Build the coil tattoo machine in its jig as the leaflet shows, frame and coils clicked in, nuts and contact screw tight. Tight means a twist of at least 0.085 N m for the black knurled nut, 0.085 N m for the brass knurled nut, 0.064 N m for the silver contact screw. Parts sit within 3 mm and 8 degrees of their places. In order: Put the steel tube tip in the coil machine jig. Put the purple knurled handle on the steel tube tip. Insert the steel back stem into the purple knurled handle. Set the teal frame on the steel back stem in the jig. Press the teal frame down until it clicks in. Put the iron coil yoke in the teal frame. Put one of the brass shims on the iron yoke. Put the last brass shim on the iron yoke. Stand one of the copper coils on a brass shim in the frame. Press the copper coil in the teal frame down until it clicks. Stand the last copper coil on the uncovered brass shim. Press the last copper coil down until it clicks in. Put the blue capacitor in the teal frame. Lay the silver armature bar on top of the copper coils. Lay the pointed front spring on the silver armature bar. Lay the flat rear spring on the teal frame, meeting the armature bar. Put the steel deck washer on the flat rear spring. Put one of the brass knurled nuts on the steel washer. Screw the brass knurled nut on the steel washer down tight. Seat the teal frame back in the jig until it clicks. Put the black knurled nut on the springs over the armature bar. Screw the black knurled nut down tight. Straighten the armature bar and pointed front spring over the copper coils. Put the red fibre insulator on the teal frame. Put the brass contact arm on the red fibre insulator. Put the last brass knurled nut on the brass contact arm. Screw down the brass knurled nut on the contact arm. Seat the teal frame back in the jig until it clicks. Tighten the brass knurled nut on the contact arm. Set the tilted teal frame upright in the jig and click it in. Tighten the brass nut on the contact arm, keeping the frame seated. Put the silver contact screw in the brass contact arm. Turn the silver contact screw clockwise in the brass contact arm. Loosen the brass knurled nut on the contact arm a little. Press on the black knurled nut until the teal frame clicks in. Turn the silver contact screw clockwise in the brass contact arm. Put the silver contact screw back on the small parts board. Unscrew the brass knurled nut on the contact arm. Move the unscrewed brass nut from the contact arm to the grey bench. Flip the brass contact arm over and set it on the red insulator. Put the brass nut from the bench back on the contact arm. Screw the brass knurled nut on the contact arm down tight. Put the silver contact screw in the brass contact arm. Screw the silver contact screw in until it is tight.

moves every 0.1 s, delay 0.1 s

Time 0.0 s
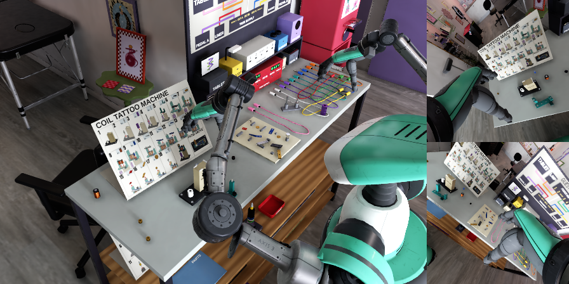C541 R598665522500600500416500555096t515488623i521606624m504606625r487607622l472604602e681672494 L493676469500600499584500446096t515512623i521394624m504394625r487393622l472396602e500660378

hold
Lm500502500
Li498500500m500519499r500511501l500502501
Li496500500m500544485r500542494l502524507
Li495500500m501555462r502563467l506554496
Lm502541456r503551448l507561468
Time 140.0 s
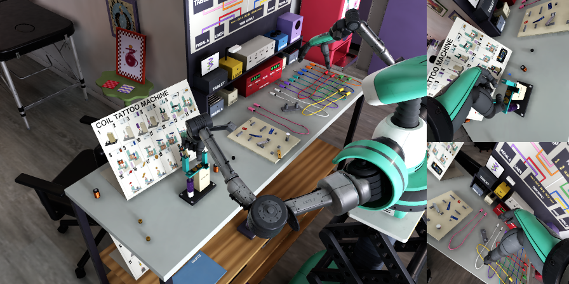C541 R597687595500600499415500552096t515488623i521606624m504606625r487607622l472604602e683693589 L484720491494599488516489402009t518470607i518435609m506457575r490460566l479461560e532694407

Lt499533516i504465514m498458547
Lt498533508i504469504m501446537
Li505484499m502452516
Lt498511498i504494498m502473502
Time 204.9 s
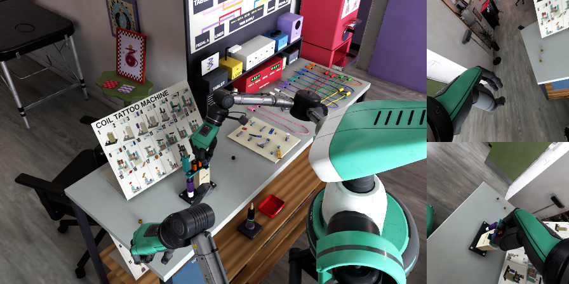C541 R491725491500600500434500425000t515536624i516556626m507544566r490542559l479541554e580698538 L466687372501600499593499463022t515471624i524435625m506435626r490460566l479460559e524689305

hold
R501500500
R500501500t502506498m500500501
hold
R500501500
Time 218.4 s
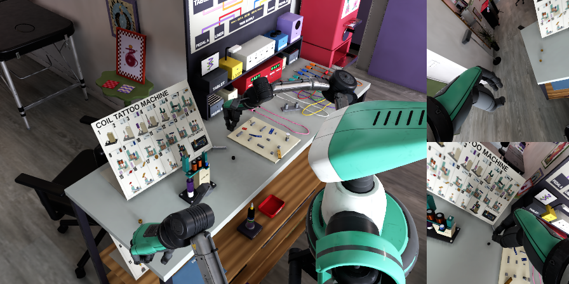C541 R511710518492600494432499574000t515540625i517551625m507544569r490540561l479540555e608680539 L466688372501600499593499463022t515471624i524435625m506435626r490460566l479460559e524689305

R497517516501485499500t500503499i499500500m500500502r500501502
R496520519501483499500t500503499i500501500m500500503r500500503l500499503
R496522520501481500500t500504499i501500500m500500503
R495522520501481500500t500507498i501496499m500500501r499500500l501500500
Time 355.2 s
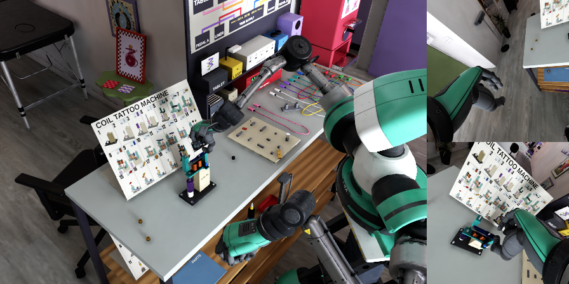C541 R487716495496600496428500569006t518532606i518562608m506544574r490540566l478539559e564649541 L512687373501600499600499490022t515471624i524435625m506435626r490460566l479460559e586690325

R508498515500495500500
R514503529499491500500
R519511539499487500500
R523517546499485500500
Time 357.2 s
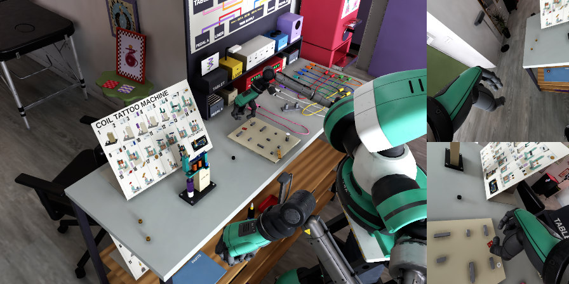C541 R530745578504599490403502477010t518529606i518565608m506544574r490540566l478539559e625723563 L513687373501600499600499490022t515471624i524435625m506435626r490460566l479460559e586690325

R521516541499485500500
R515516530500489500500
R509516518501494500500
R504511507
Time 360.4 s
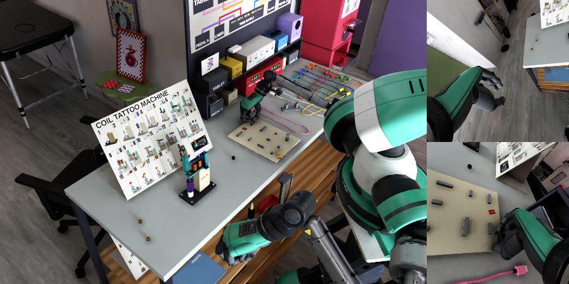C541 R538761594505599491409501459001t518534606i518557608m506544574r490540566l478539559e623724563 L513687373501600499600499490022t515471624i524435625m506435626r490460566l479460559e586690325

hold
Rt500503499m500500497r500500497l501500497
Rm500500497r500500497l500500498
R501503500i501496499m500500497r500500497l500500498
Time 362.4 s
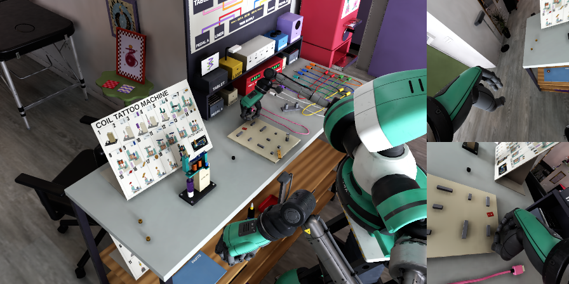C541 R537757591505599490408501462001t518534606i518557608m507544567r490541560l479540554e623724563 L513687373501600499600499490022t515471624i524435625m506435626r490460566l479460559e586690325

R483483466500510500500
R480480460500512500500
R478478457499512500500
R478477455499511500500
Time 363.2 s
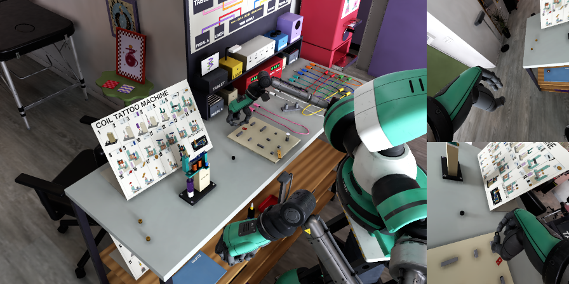C541 R521742560503599489401502489001t518534606i518557608m507544568r490541560l479540554e622723563 L513687373501600499600499490022t515471624i524435625m506435626r490460566l479460559e586689325

R478480456499515501500t500504499i501496498r500501499
R477479455499514500500m500500499l500500499
R477479454499513500500t500504498
R477479454499513501500r500500499
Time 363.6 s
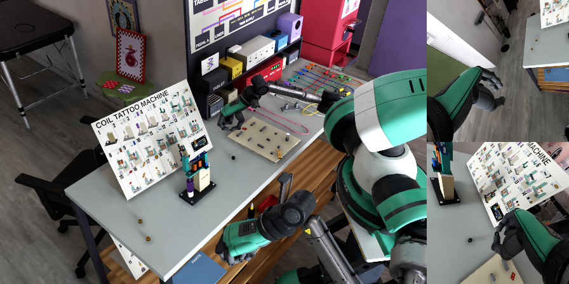C541 R512734542500599488400501509001t518534607i519557608m507544566r490542559l479540554e614716568 L513687373501600499600499490022t515471624i524435625m506435626r490460566l479460559e586689325

R477479454500513501500
R477479454499513501500
R477478455499514501500e459399494
R478479454499514501500
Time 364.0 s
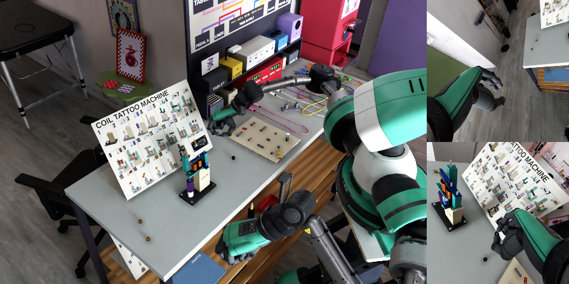C541 R502726524497599488404500527001t518534607i519557608m507544566r490542558l478540553e600691573 L513687373501600499600499490022t515471624i524435625m506435626r490460566l479460559e586689325

R477480451499513500500
R477479453498512501500
R478480454498512501500
R483487463499510501500
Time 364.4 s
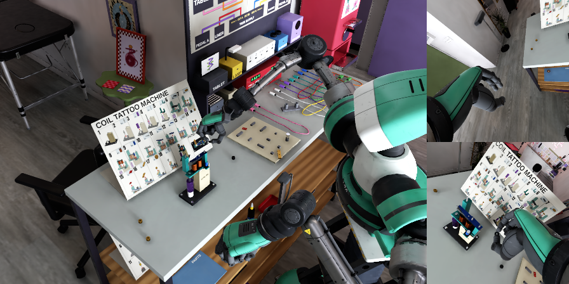C541 R493718506495599488410500544001t518534607i519557608m507544566r490542558l478540553e582657561 L512687373501600499600499490022t515471624i524435625m506435626r490460566l479460559e586689325

R489500476499506500500
R495507489499503500500
R498506497
Rt500503498i500497498
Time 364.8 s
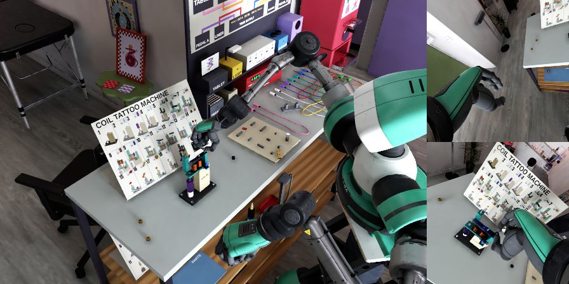C541 R489718497494599488414501551001t518534607i519557608m507544566r490542558l478540553e573649550 L512688373501600499600499490022t515471624i524435625m506435626r490460566l479460559e586690325

Ri500497499m500500501r500500501l500500501
hold
Rt500503499m500500502r500500502
R501500501501500501500
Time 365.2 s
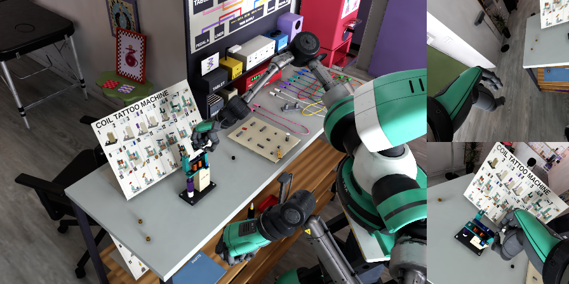C541 R489718497493599488414501551001t518534606i518557608m507544567r490542559l478540554e572649549 L513687373501600499600499490022t515471624i524435625m506435626r490460566l479460559e586689325

R502501503501501501500
R502502503
R501503501
hold
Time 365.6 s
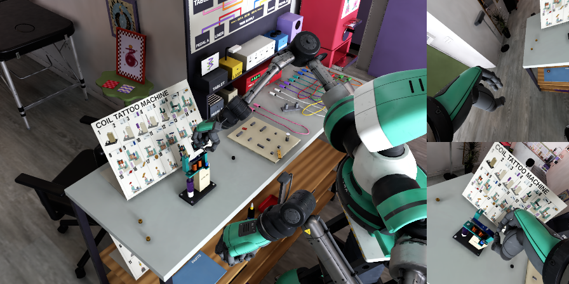C541 R489719498492599489414499552001t518534607i518557608m507544568r490542560l478540554e573649550 L513687373501600499600499490022t515471624i524435625m506435626r490460566l479460559e586690325

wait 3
R500500500
R500501500501499500500
R500502500
R500502500
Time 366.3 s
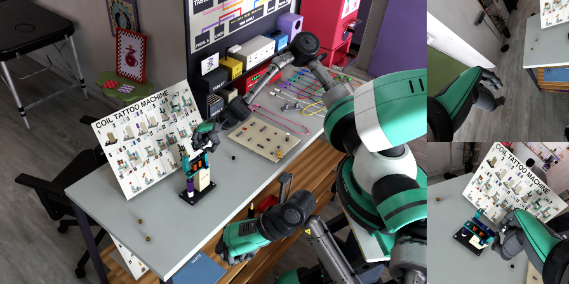C541 R489719498493599489414499551001t518534607i518557608m507544568r490542560l478540554e573649550 L513687373501600499600499490022t515471624i524435625m506435626r490460566l479460559e586689325

R500502500
R500502500
hold
hold
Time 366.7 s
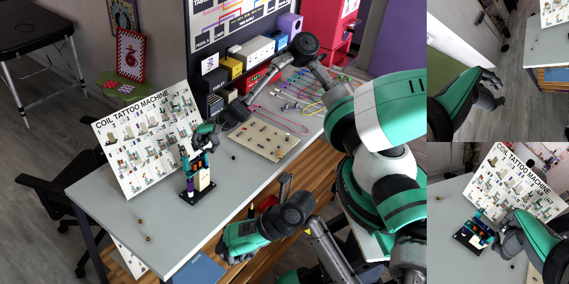C541 R489720498493599490414499551001t518534607i518557608m507544568r490542560l478540554e572649549 L513687373501600499600499490022t515471624i524435625m506435626r490460566l479460559e586690325

hold
R500500501
R500501501499501500500
R500502501
R500503500
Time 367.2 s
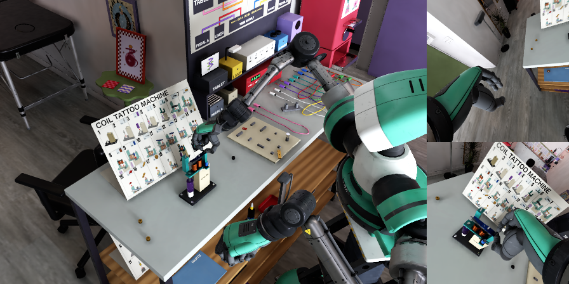C541 R489721498493599489414499551001t518534607i518557608m507544568r490542560l478540554e572649550 L513687373501600499600499490022t515471624i524435625m506435626r490460566l479460559e586689325

R500502500
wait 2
Rt500502499
Rt500501500i500499500
Rt500499500i500501500
Rt500498500i500502500
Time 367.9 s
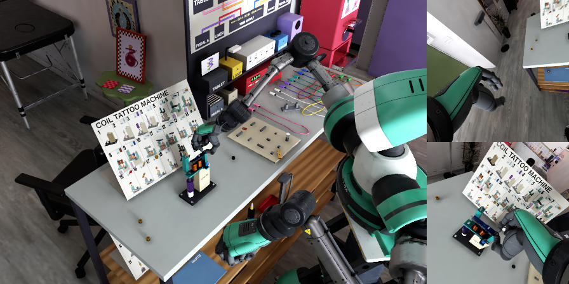C541 R489721498493599489414499552001t518534607i518556609m507544568r490542560l478540554e572650550 L513687373501600499600499490022t515471624i524435625m506435626r490460566l479460559e586690325

Rt500497500i500503500
Rt500499500i499504500m500500502r500500502l500500502
Rm500500504l501499504
R501496500i500502499m500500505r500500502
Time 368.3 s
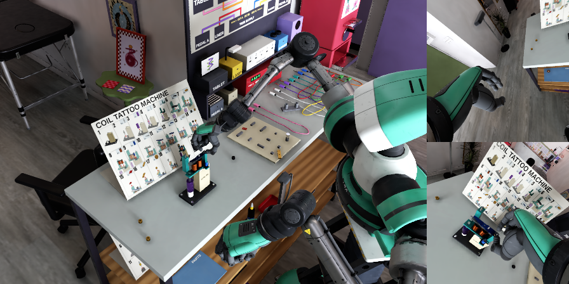C541 R489721498493599489414499552005t518531607i518559608m507544568r490542561l478540555e572650550 L512687373501600499600499490022t515471624i524435625m506435626r490460566l479460559e586690325

R501492500t500501499m500499503r500500502l501499503
R500487500m500500502r500500502
R500485500
R500489500m500500501r500499501l500500501
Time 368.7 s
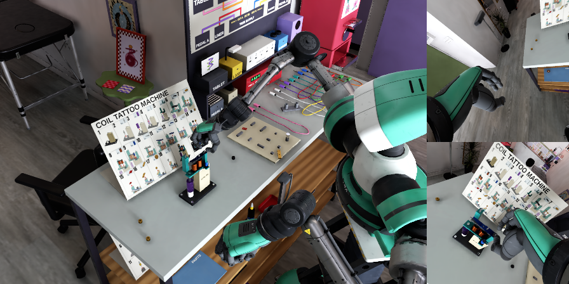C541 R489719498493599489414499552005t518533606i518561608m507543573r490542564l479539559e573649550 L512687373501600499600499490022t515471624i524435625m506435626r490460566l479460559e586690325

Rr500499501
hold
Rr500499501
hold
Lt500502501i500498501m500500499
Lt500510502i499488503m500507494
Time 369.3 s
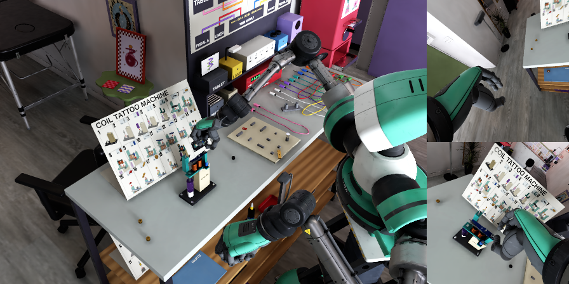C541 R489716498493599489414499552005t518533606i518562608m507543574r490540566l479539560e573648550 L512687373501600499600499490022t515471624i524435625m506435626r490460566l479460559e586690325

Lt500524502i497474502m499519477
Lt500533499i494467498m500520462
Lt501530497i495473496m500512464
Lt500519496i494485496m501504476
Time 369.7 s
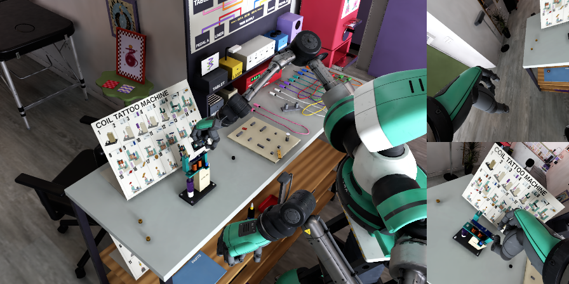C541 R489716498493599489414499552005t518533606i518562608m507543574r490540566l479539560e573648550 L513687373501600499600499490054t515499626i520404627m505456594r490460566l479460559e586690325

hold
Lt500503499m500501494
Lm500499496
hold
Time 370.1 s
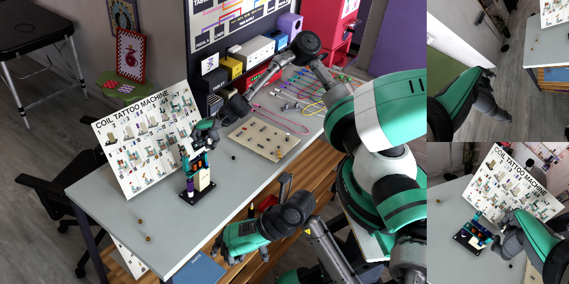C541 R489716498493599489414499552005t518533606i518562608m507543574r490540566l479539560e573648550 L513687373501600499600499490071t515512623i515395624m506458576r490460566l479460559e586690325

hold
R501493501500498500500 L497508492t500490502i500511502
R503486501501495500500 L492517482500501500500t500485502i500516502
R506481502502490499500 L488526472500501501500t500484501i500516501
R508479502502485499500 L486531467t500489500i500512500
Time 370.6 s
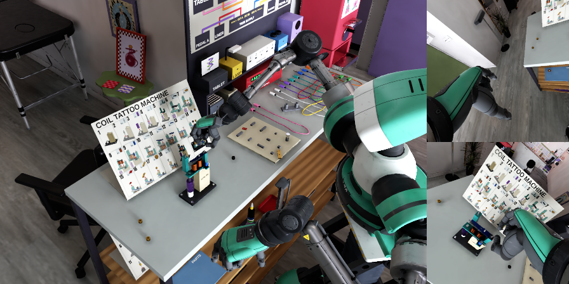C541 R489714498493599489413499549005t518533606i518562608m507543574r490540566l479539560e575648551 L511691370501600499599499490059t515504625i515405625m506456575r490460566l479460559e588691324

R509478503502482499500 L485535463500501501500t500490500i500511500
R509478504503481500500 L484537462500502501500t500488500i500512500
R509478504503481499500 L483537462500502501500t500488500i500512500
R509478503503481499500 L483538461500502502500t500490500i500512500
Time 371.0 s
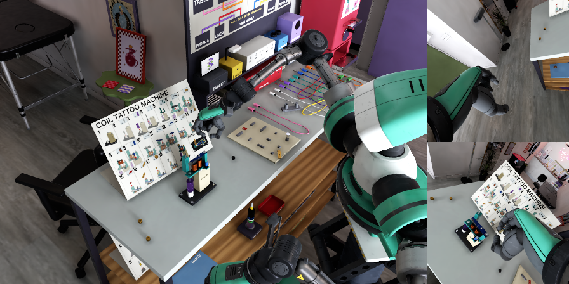C541 R493705499496600491404499528005t518533606i518562608m507543574r490540566l479539560e581650556 L505704356500600500599500488036t515489625i515421625m506456575r490460566l479460559e597693321

R509477503503481499500 L483537461t500491500i500505500
R510477503503480499500 L483537460500501502500t500491500i500505500
R510478504503481499500 L483537461t500499499i500505499m500500499
R509478504503481499500 L483538462500502501500t500494498i501512498m500500498r500500498l500500499
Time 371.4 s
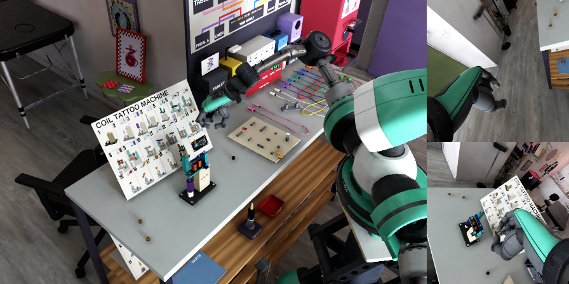C541 R497696501499600495400499501005t518533606i518562608m507543574r490540566l479539560e586654560 L498719340499600500599501485019t515477625i515430626m506457574r490460566l479460559e601696320

R508481503503483499500 L482538462500502501500t500499500i500501500m501500500r499500500l500501500
R507483502502486499500 L483537463t500492499i500504499m500500499r500500499
R504490501501491500500 L485534466500501502500t500501501i499496501m500500501r500500501
L488528472t500499500i500501500e489507505
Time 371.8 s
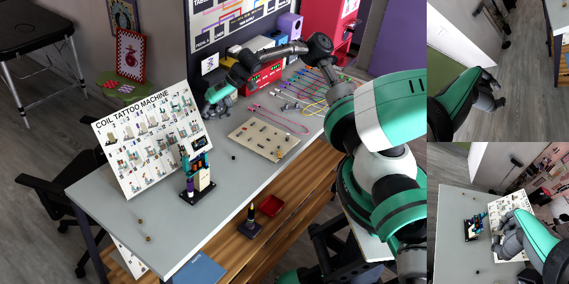C541 R500688502501600499402500478005t518533606i518562608m507543574r490540566l479539560e588655562 L491735325498600501599502483012t515473624i516436625m507457573r490460565l479461559e598700321

L492516483t500502501i500497501
Li500498500
hold
hold
